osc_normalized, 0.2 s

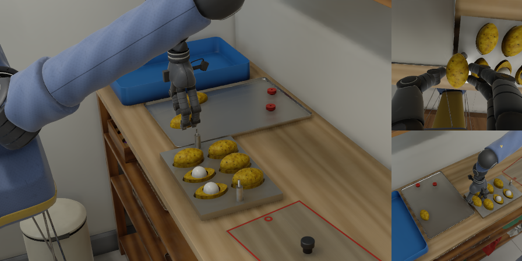R 568 -128 118, 1 1 -100, -13 -99 -1, 47, tips 0 -35 176, 15 34 178, -15 34 178. Base. Camera -160 -1623 958, 40 79 -47, 87 -48 -6

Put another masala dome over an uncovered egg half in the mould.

[-0.083, -0.285, 0.001, 0.000, 0.000, 0.000, 0.58, 0.000, 0.000, 0.000, 0.000, 0.000, 0.000, 0.000, 0.000, 0.000, 0.000, 0.000, 0.000]
